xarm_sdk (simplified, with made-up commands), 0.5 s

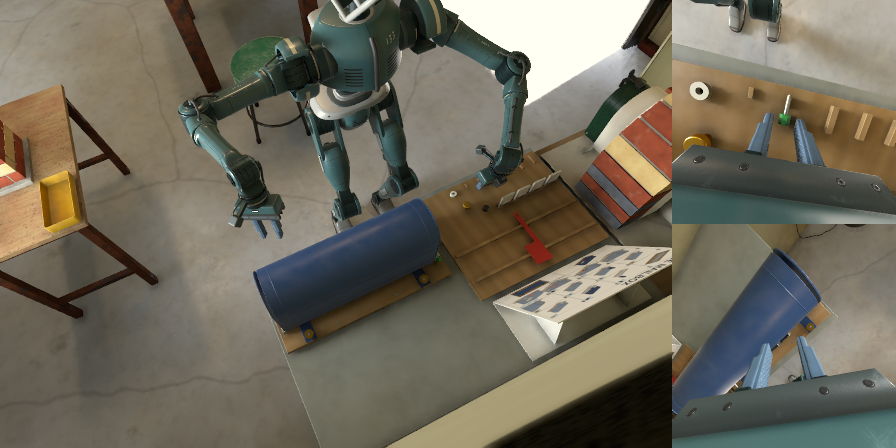R 473 -473 1067, 29 0 -96, -53 -83 -16, 36. L 464 260 776, -22 1 -97, 0 100 1, 29. Base. Camera 1036 -450 2023, -47 13 -87, 41 91 -9
right.set_servo_cartesian([472.7, -473.1, 1067.1, -170.8, -13.9, -34.6])
right.set_gripper_position(277)
left.set_servo_cartesian([464.0, 260.4, 775.9, 179.6, -13.0, -179.8])
left.set_gripper_position(228)
base.move(0.0, 0.0, 0.0)

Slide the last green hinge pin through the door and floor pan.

right.set_servo_cartesian([472.6, -473.2, 1067.2, -170.8, -13.9, -34.6])
left.set_servo_cartesian([464.2, 260.3, 772.2, 179.6, -12.9, -179.9])
left.set_gripper_position(73)
